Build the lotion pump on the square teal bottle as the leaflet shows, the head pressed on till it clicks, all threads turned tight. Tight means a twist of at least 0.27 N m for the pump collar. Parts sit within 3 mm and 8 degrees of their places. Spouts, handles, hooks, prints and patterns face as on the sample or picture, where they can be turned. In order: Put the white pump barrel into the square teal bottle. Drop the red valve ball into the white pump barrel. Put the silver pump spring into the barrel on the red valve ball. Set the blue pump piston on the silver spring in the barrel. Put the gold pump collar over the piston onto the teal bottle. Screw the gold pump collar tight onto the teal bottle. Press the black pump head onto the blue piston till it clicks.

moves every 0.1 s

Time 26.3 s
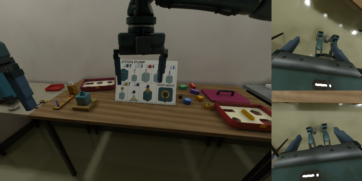C529 R503534323500600500599500510110e570492292 L427536295499600500599500511110e387490233 E493528

hold
R500498500 L500498500
R500492500e500492500 L500492500e500492500
R500483500e500483500 L500483500e500483500
R500476500e500477500 L500476500e500477500
R500472500e499476499 L500472500e501476500
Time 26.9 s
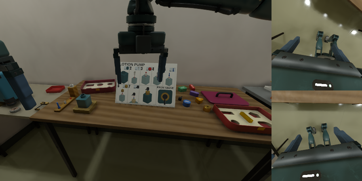C529 R503533323500600500599500510110e570492292 L427535295499600500599500511110e387490233 E493528

R500475500e499477499 L500474500e501477500
R500477500e500478500 L500477500e501478500
R500479500e500479500 L500479500e500478500
R500479500e500479500 L500479500e500478500
R500480500e500479500 L500480500e500479500
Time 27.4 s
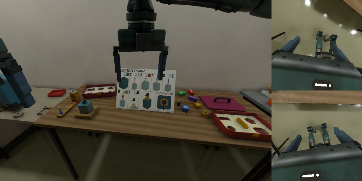C529 R503532323500600499599500510110e570492292 L427534295499600500599500511110e388490233 E493528

R500480500e501479500 L500481500e499479500
R500484500e502480501 L500485500e498480500
R500492500e502487501 L500492500e498487500
hold
hold
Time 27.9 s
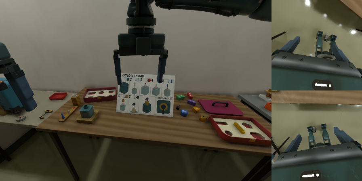C529 R503534323500600499599500510110e570492292 L427536295500600500599500511110e387490233 E493528

hold
hold
hold
B504501500
B513504501
B524508501
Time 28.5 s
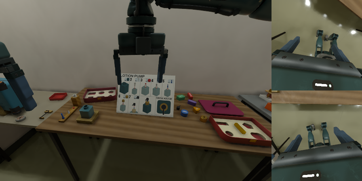C529 R503534323500600500599500510110e570492292 L427535295499600501599501511110e387490233 E493528

B535512501
B544515502
B552518503
B558520503
B563521502
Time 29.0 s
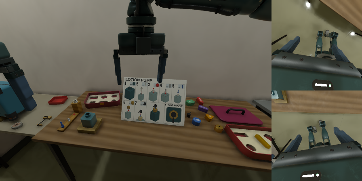C529 R503534323500600500599500510110e570492292 L427536295499600501599501511110e387490233 E493528

B566522503
B566522503
B564522503
B561521503
B556519503
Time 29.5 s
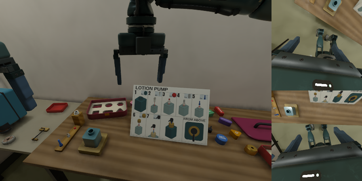C529 R503534323500600499599500510110e570492292 L427536295500600500599500511110e387490233 E493528

B549516502
B541513501
B531511501
B521507501
B510503501
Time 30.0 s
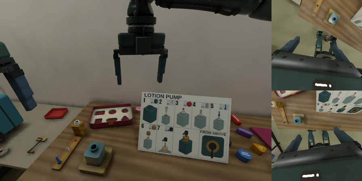C529 R503534323501600499599500510110e570492291 L427536295500600500599500511110e387490232 E493528

hold
hold
hold
hold
hold
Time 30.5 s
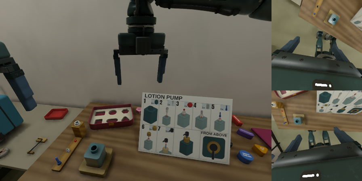C529 R503534323500600500599500510110e570492292 L427536295500600500599500511110e387490233 E493528

hold
E500501
E492514
E475542
E455576
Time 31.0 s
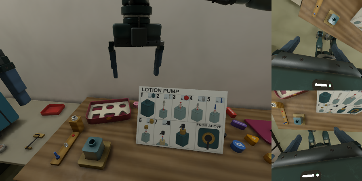C534 R498532324500600500599500515110e567490296 L424534292499600500599500516110e387488228 E490533

E441601
E438606
E447590
E466558
hold
